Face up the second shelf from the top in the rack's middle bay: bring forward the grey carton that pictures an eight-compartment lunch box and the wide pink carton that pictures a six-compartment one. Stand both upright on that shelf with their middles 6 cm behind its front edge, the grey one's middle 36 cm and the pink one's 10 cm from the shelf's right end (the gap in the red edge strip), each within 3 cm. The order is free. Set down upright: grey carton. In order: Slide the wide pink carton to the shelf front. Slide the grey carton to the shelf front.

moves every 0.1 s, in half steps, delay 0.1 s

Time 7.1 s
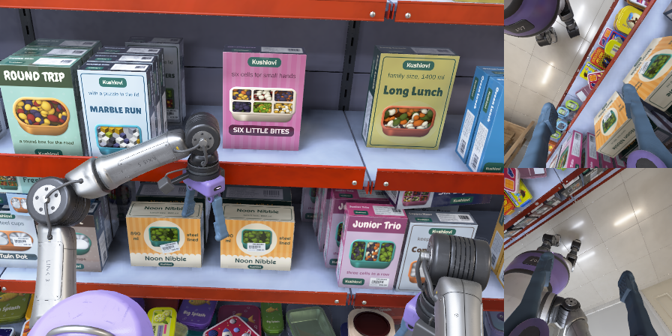C529 R565657371500600500569500428100e544631300 L475657465500600500431500572100e404637454

hold
R500496500 L500496500
R500484500e500484500 L500484500e500484500
R500468500e500466500 L500468500e500466500
R500456500e500458500 L500456500e500458500
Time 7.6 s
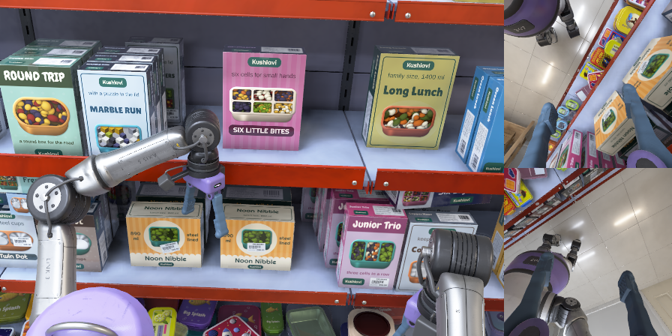C529 R565654371500600500569500428100e544630300 L475654465500600500431500572100e404635454

R498448499e498458504 L498448499e504456497
R500454500e498458504 L500454500e504458497
R500458500e499460502 L501458498e501458498
R500462500e500460500 L500462500e500460500
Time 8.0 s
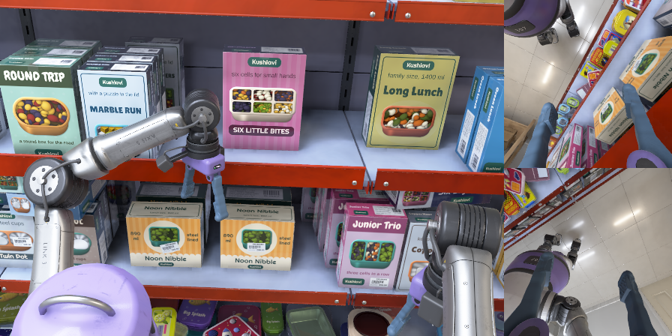C529 R565644371500600500569500428100e544621300 L475644465500600500431500572100e405626454

R500462500e501460498 L500462500e499460502
R500462500e501460498 L500462500e499460502
R500460500e500460500 L500460500e500460500
R500466500e501462498 L500466500e497462501
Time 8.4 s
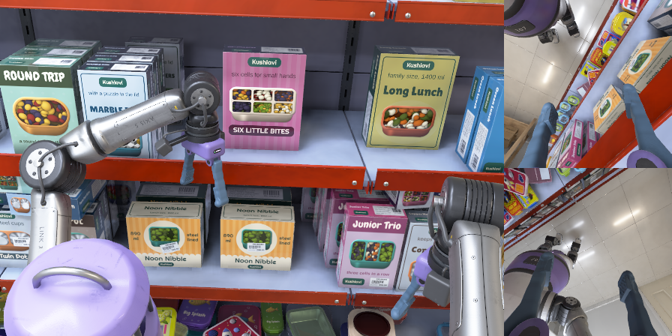C529 R565635371500600500569500428100e544612300 L475635465500600500431500572100e405617454

R500478500e503468495 L500478500e496468504
hold
hold
hold
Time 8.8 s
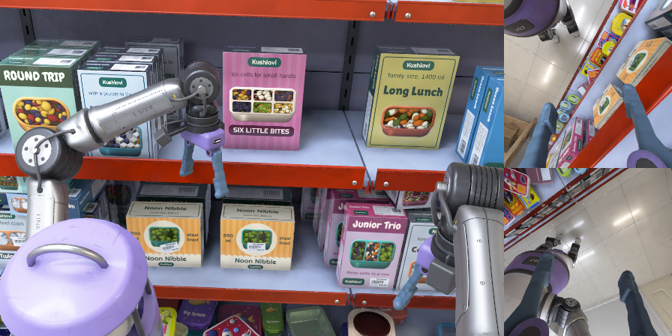C529 R565631371500600500569500428100e544605300 L475631465500600500431500572100e404610454

hold
hold
L493514479487488485500
L482528455474472471500
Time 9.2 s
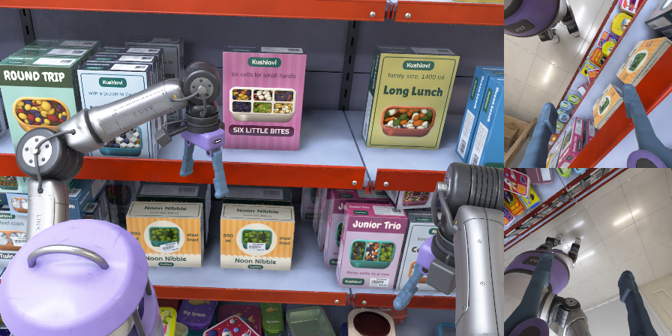C529 R565631371500600500569500428100e544605300 L475631464501600499430502571100e404611454

L460532433459458462500
L442528415447448458500
L427526413441444462500
L422526414436446468500
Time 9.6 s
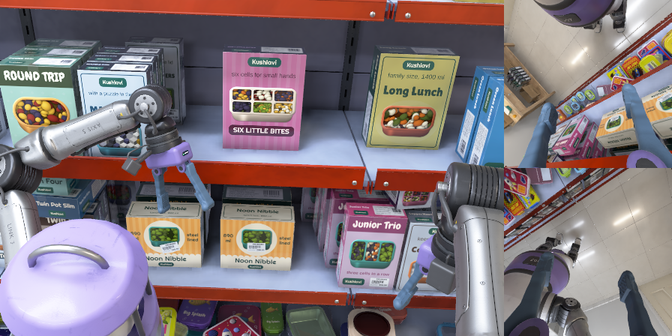C529 R565631371500600500569500428100e544605300 L466638449535590475417542537100e380622459

L423530421431450477500
L428534429428456484500
L440536437420468489500
L452536445417480492500
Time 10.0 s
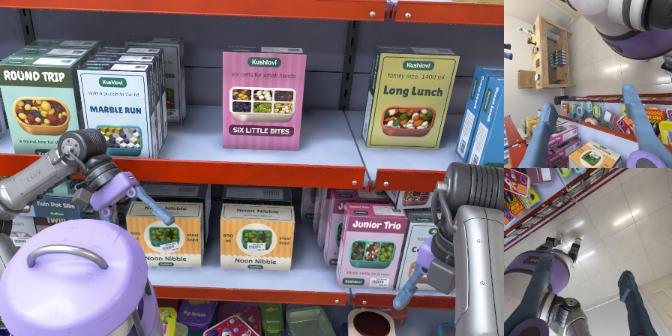C529 R565631371500600500569500428100e544605300 L450645432563562453424561479100e356658463

L464526455415498491500e514692489
L473514464414514489500
L479500474419530484500
L484488483424540478500
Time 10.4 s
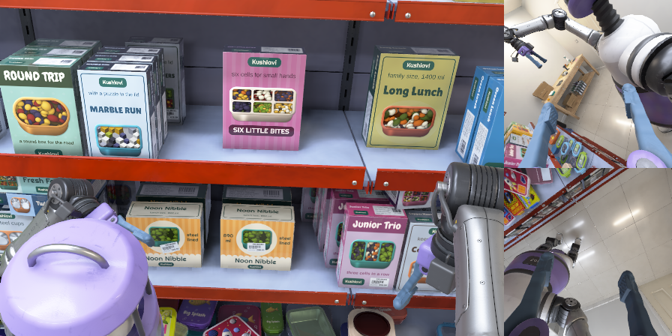C529 R565631371500600500569500428100e544605300 L443650422564516425427543446100e358701461

L489478495427548475500
L490472502433552473500
L496470509438556476500
L502470514442562478500
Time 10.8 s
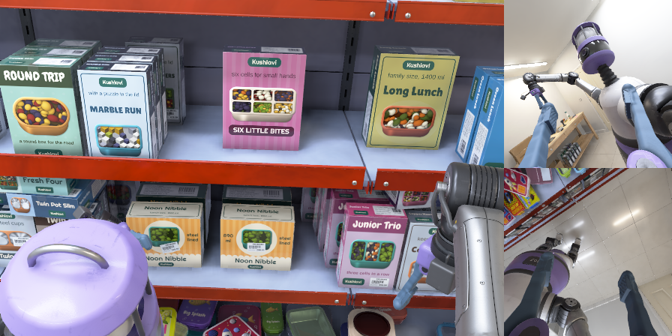C529 R565631371500600500569500428100e544605300 L440644421530460413416531457100e367722455

L513468520445566480500
L522466524448570483500
L533464523453574490500
L543460521460576496500
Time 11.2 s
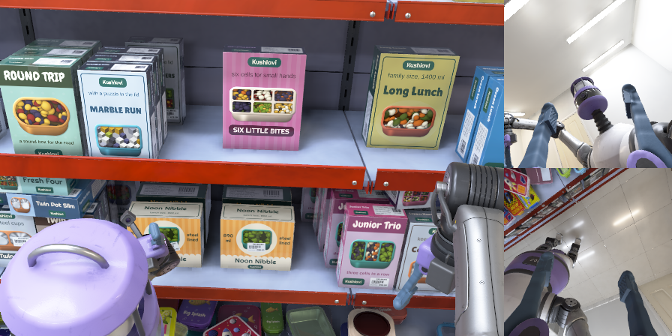C529 R565631371500600500569500428100e544605300 L443637426479427435406534492100e395735458

L550452525467580499500
L554446531472582502500
L552438539477584502500
L549430549480586499500e627466465
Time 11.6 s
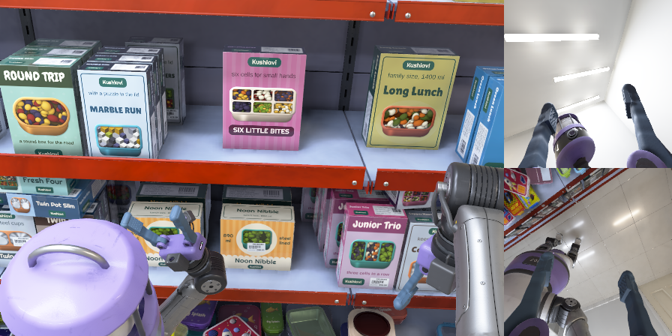C529 R565631371500600500569500428100e544605300 L454626433450416478417539540100e432738452

L544426564483586494500
L537426579486584488500
L530430593486584479500
L524436601484582474500
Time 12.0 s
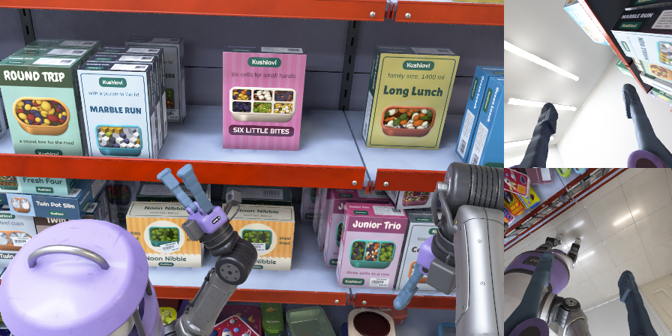C529 R565631371500600500569500428100e544605300 L463609448444421523461550577100e459728444

L521446606480580468500e572424476
L519460610478578462500e545416513
L519472610477574457500e526416533
L520482608475570452500e520416532
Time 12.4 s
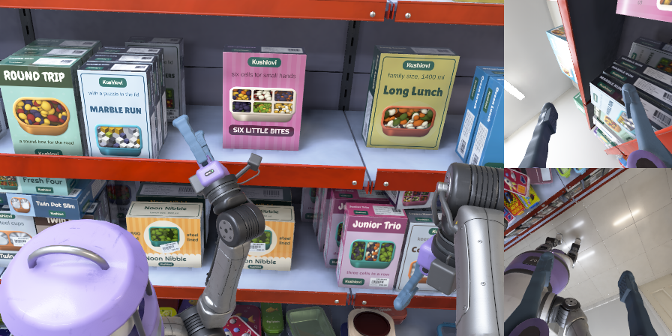C529 R565631371500600500569500428100e544605300 L468598470452441565525562574100e475710441

L526492600474568449500e514424525
L532502592470566447500e512428517
L540510582467564446500e510432512
L544514573464562442500e506440510
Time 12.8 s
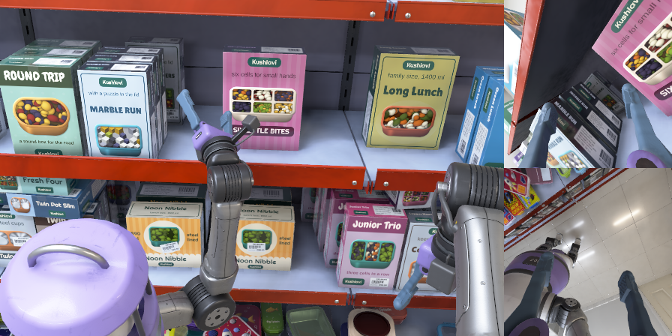C529 R565631371500600500569500428100e544605300 L475596490477471593578551536100e478693446

L551518559461558443500e507442504
L556520545459556444500e510448494
L550518529463546453500e512460486
L538514519473534464500e504474496
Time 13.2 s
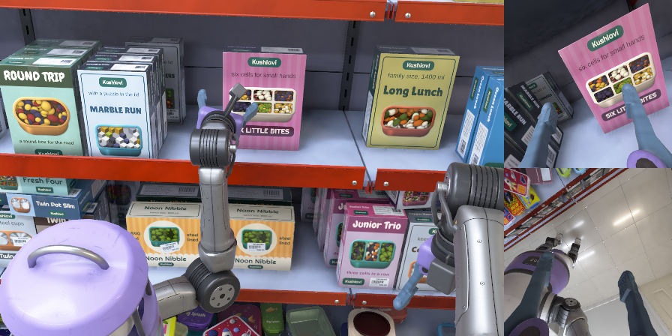C529 R565631371500600500569500428100e544605300 L488598501514500599598514487100e481680446

L521512511483520480500e497488505
Le493496510
hold
hold
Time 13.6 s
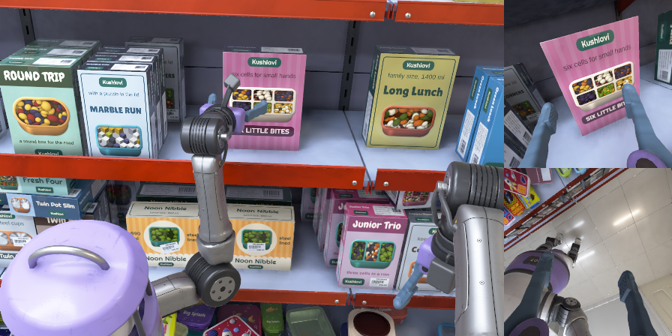C529 R565631371500600500569500428100e544606300 L492599502526507596596500474100e481676446

hold
hold
L498500504
L498500504
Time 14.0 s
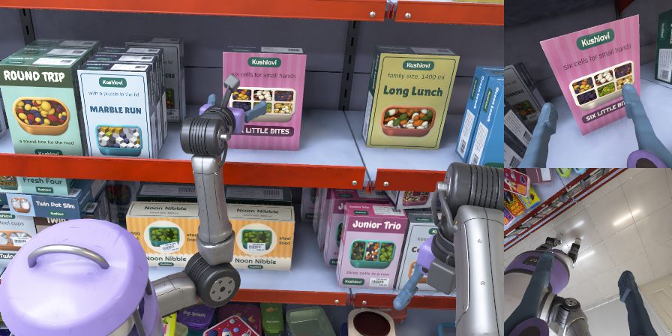C529 R565631371500600500569500428100e544605300 L492600503526507596596500474100e481676446

hold
hold
L499530524501510498500
L500556549504518497500
L500544563503514499500
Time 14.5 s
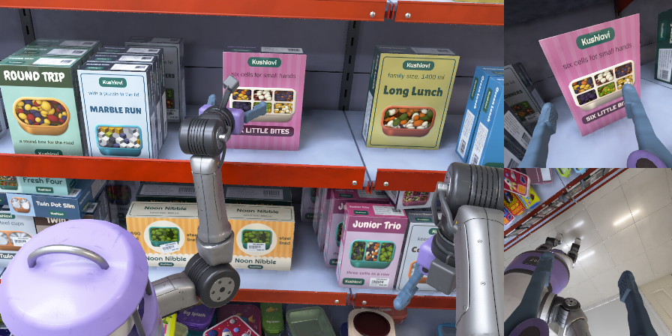C529 R565631371500600500569500428100e544605300 L491602505529507595596500471100e480678447

L501516561
L507502544500502500500
L512498526
L521500508498504499500
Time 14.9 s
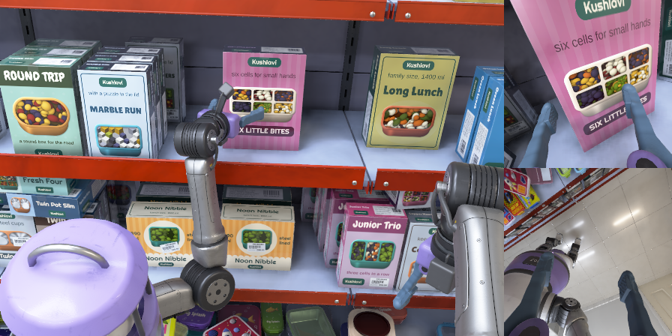C529 R565631371500600500569500428100e544605300 L492608517536506593593500464100e478683450

L530502493497508501500
L530500479496512503500
L530500470494518504500
L529502468494520504500
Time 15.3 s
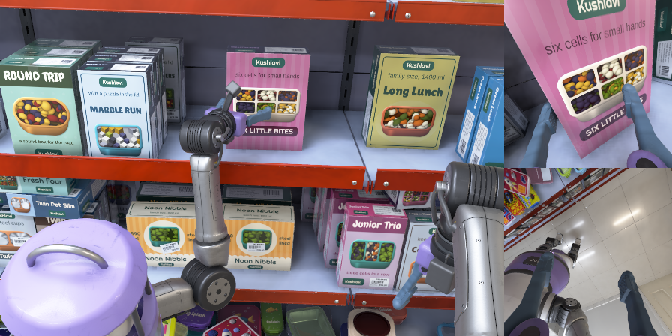C529 R565631371500600500569500428100e544605300 L497608517540508591591500459100e479682449

L529502468494520504500
L529502470491520504500e506482492
L530502470493520505500e506480492
L534502472493520505500e507482490
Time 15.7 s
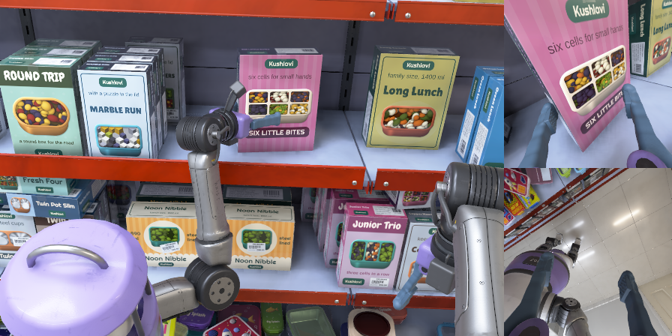C529 R565631371500600500569500428100e544605300 L503608510553514584585499447100e481679446

Re500496500 L537502471493520505500e504482491
L530500475496518504500
L523502480496516504500
L514502489
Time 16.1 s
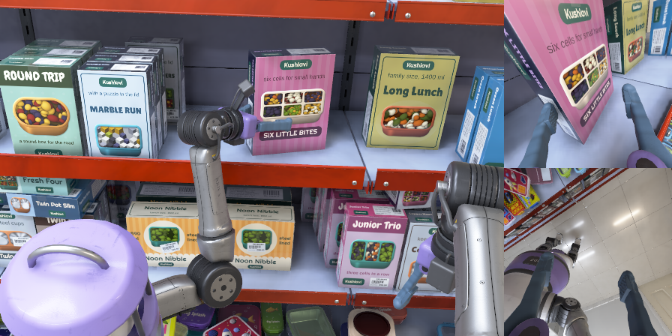C529 R565631371500600500569500428100e544605300 L510608504564519575576500435100e482675444

hold
hold
hold
hold
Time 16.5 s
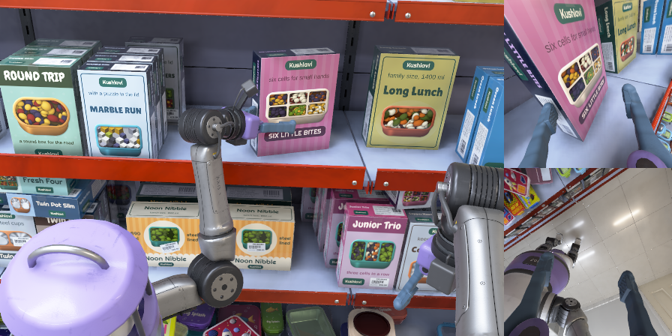C529 R565631371500600500569500428100e544605300 L512608502566521572574500432100e482674444

L480498522501502498500
L464494540501504498500
L465490552503506499500e487480522
Re500500500 L476488557504506497500e491476513
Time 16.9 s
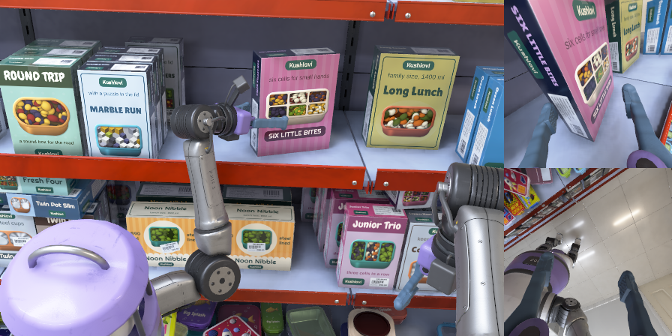C529 R565631371500600500569500428100e544605300 L507608508568520571572500431100e481673446

L496492549e495480506
L514498538e496490504
L526498529500500500500e499490502
Re501498498 L528500521500502500484e501492498
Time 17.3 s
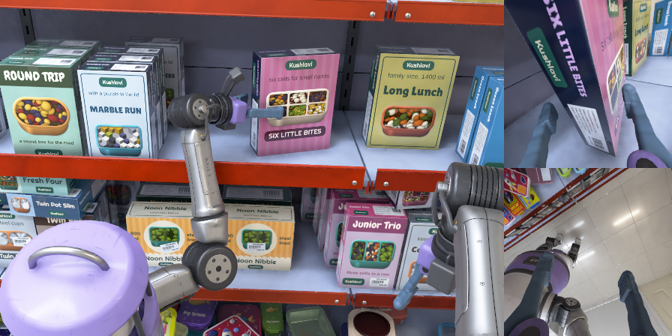C529 R565631371500600500569500428100e544606300 L507606518570519569570500429100e479669448

L518500509500512500500e508478484
L509500500500524500470e511464474
L504498496501530498500e509452473
L502502496500530500490e503450477
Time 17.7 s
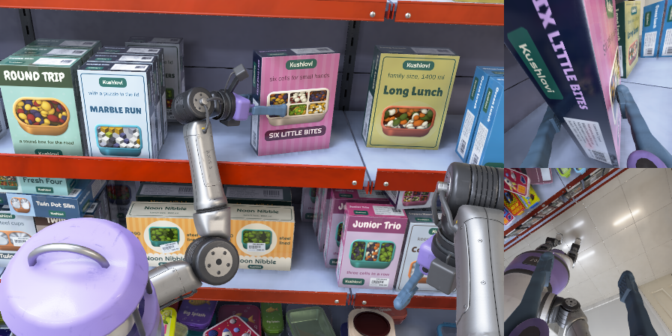C529 R565631371500600500569500428100e544605300 L510606520578519559560500420079e480664446

L501502498502528501490e496448485
L504500497500526500490e492454489
L504498497500516500488
hold
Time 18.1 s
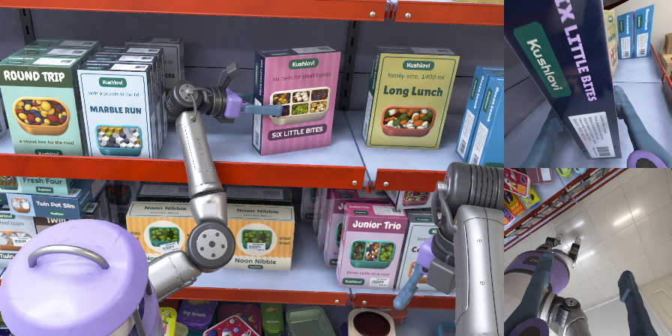C529 R565631371500600500569500428100e544605300 L511606519589519542542499409069e480653442

hold
hold
L518498473500522500492e497474487
L537496444500544500500e493450479
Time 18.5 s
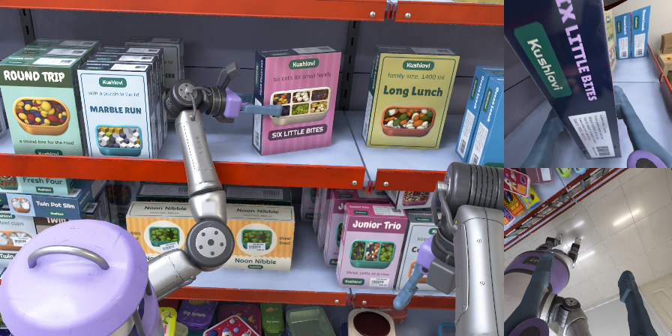C529 R565631371500600500569500428100e544605300 L511606519590519539540500408068e479652442

L549496428500552500500e491452478
L550496431501548498500e491460482
L545498440501540498500e494472486
L535500453499530497500e496482489
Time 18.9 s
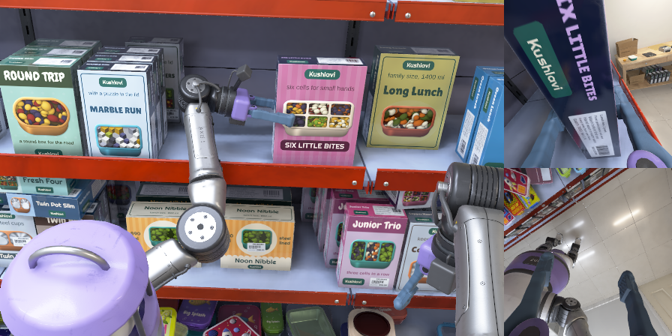C529 R565631371500600500569500428100e544606300 L522606504598520503503500400068e478642438

L518500473499516497500
L505500489501504498524
hold
L502500501499500497500
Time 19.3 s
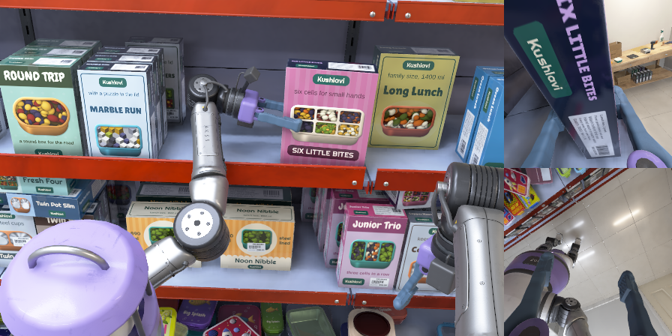C529 R565631371500600500569500428100e544606300 L526606499598519493493500400070e477640437

hold
hold
hold
hold
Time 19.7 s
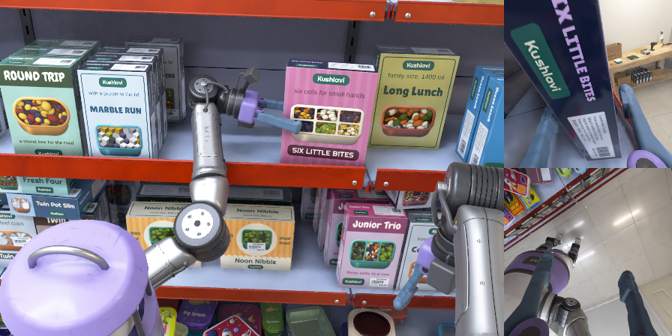C529 R565631371500600500569500428100e544606300 L526606500598518493493500400092e477640437

hold
hold
hold
L501500498
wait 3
L477498502500502500504e494486499
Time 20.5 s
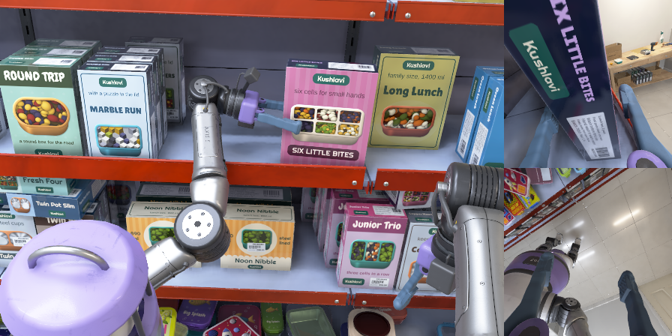C529 R565631371500600500569500428100e544606300 L526606499598518493493500400092e477640436

L455494505500504500508e485474499
L447492507499504497500e481470502
L454492511e480472504
L471484522502498492500e479472507
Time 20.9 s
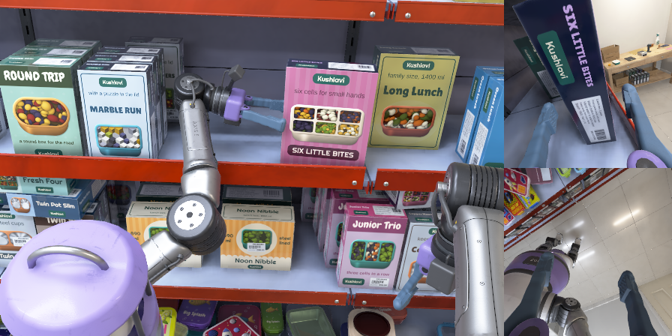C529 R565631371500600500569500428100e544606300 L517605500598517490490500400100e475636436

L488472538504494484500e478474509
L497454561506486474500e471470513
L498442581509476464500e468466511
L498446586509470460500e473472505
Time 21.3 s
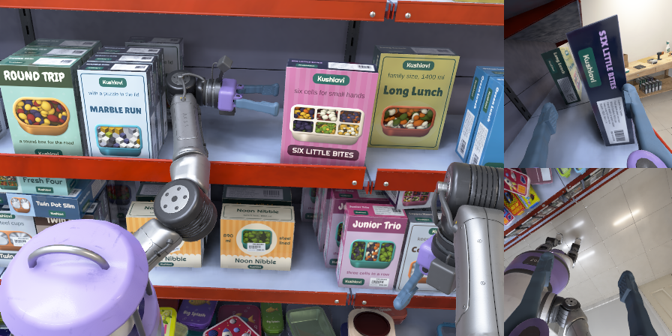C529 R565631371500600500569500428100e544605300 L514597511600502498498505400100e469629439

L495454582506466461500e480478499
L495462578506462461500e487480489
L492468574506458461500e491478482
L490476569504454469500e495480478
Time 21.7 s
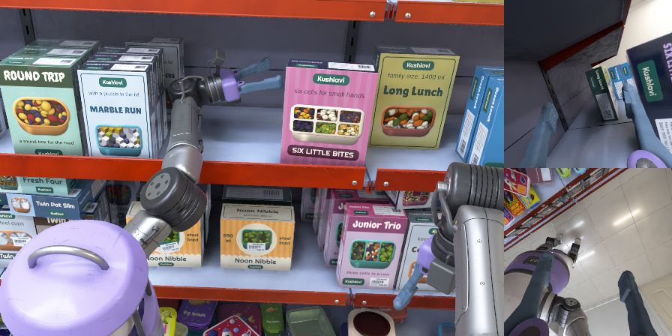C529 R565631371500600500569500428100e544606300 L513587529593472522525507404100e464624439

L488484561502452479500e499484475
L483494552498452490500e497482470
L480502546494452499500e503486468
L475508541488452505500e513496469
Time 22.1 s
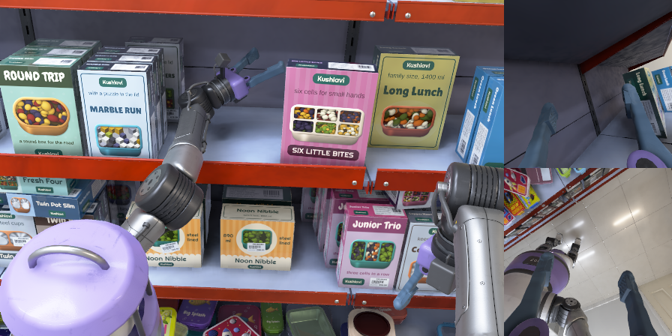C529 R565631371500600500569500428100e544606300 L509585542576460552558503418100e463620435

L471510541483452507500e515500470
L467512539480452508500e512498472
L462514537476450508500e503492477
L457516532475450505500e487480480
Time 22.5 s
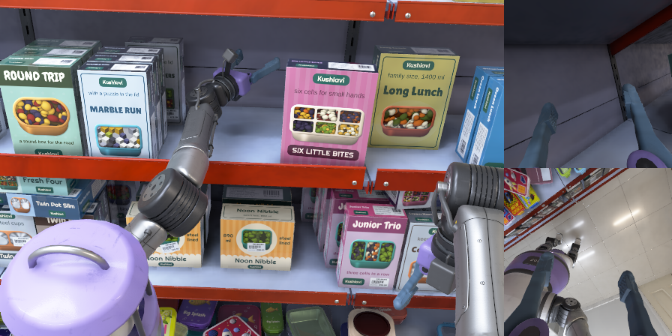C529 R565631371500600500569500428100e544605300 L502587550553473580583498444100e465619429

L453516528476448504500e460462491
L451514522479448503500e440454504
L449508513482448500500e445466515
L444512506484446501500e481492515
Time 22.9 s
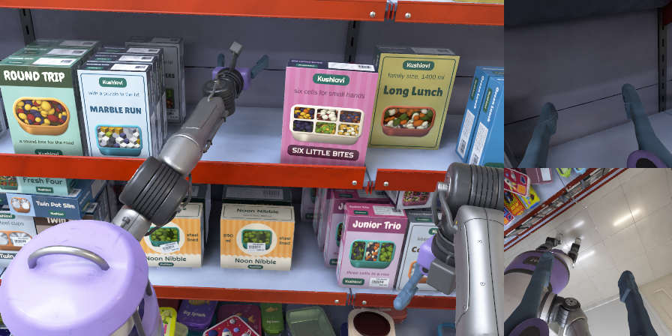C529 R565631371500600500569500428100e544606300 L492590556519489598598493481100e458612427

L442514500488444501500
L436518493490442502500
L427518486489438504500
L421516479489438504500
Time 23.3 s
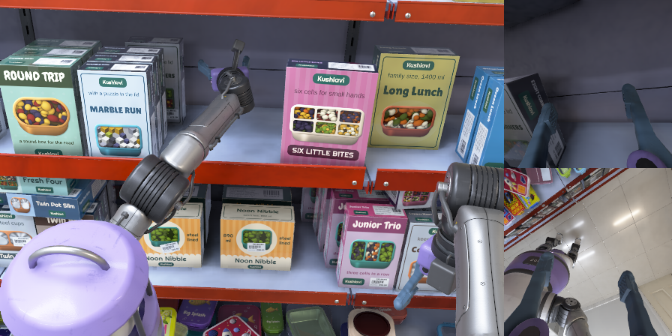C529 R565631371500600500569500428100e544606300 L479593555476497597597494524100e457613430

L423516475491442504500
L435514479492450503500e517538538
L450512484495460502500
L473508491496476503500
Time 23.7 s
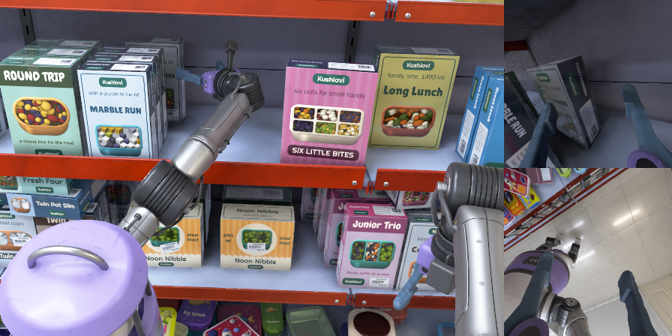C529 R565631371500600500569500428100e544606300 L463596549440503580580499560100e461619437

hold
L498500499
hold
L499502502
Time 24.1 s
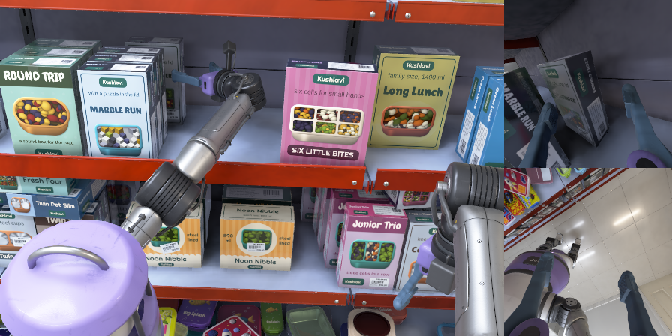C529 R565631371500600500569500428100e544606300 L461597549434503575576500566100e461622441

L484512514500496500500
L469520527502492501500
L462524532502490501500
L461522530502490501500
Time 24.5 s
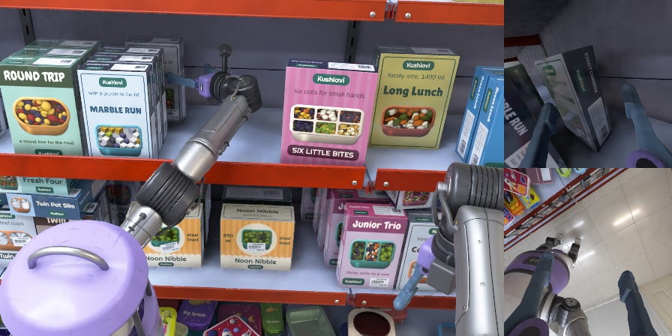C529 R565631371500600500569500428100e544606300 L457600552432502573573500568100e460624444

L462516523500490500500
L464512518500492500500
L469508518500494500500
L474504516500496500500
